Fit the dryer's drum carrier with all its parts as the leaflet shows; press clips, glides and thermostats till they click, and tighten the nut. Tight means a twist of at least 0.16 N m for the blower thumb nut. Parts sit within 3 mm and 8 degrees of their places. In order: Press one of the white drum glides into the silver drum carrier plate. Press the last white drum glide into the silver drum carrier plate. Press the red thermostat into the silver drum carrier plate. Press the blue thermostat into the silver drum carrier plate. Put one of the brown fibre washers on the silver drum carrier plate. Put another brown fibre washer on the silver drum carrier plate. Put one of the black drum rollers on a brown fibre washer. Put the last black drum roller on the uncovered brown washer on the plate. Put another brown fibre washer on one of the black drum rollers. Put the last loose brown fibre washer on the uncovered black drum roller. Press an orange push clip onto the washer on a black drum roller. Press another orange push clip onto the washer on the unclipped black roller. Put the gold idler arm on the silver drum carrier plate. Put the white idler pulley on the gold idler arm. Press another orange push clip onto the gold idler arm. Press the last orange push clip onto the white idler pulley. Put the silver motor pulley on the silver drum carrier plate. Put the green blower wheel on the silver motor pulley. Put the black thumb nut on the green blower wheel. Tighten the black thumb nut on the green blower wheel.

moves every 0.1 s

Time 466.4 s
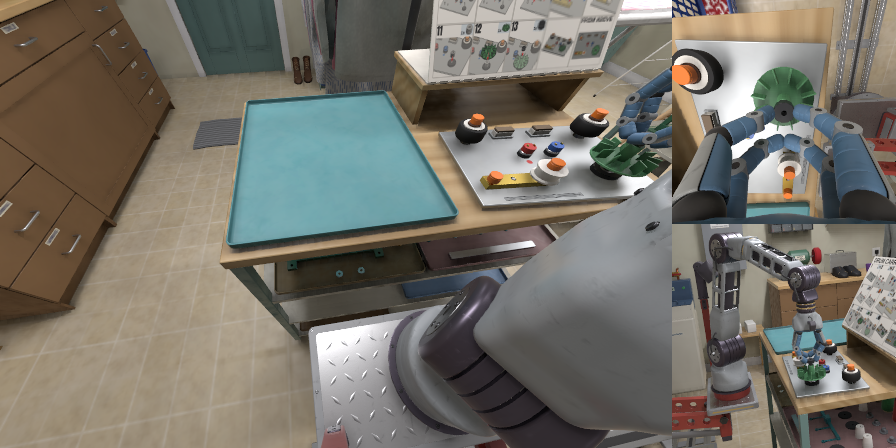C555 R628554333500600500502500400018t518484646i518518646m482506642r482494642e562467271

R502500508499551500500
R502500506500538500500
R502500503500522500500
R501500501500511500500
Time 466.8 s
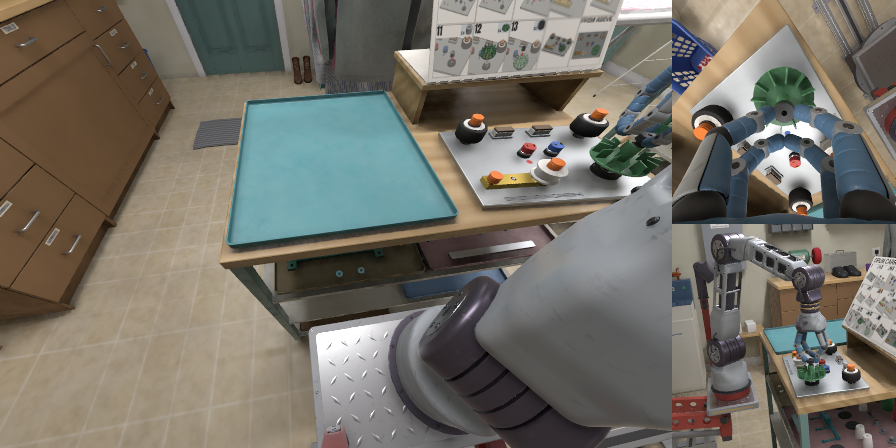C555 R629554336500600500448500415018t518484646i518518646m482506642r482494642e563467273

hold
hold
Rt501511496i499483493
hold
